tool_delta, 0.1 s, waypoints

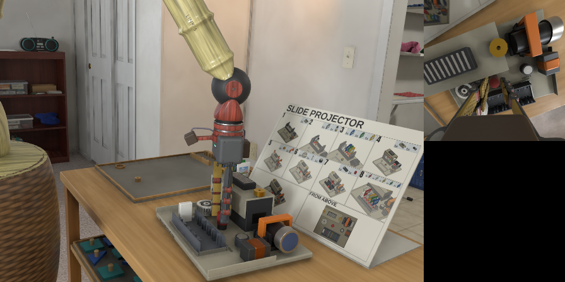R 43 376 857, -1 100 -1, 16 -1 -99, 30. Base. Camera 435, 1 24 97, 100 -5 0

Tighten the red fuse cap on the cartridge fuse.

R496499500500499453500 B501501500
